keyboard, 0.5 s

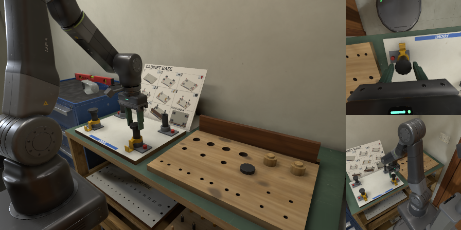R -155 328 732, 0 100 0, -76 0 65, 52. Base. Camera 443, -1 37 93, 100 4 0

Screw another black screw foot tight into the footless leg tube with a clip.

> r1 x15
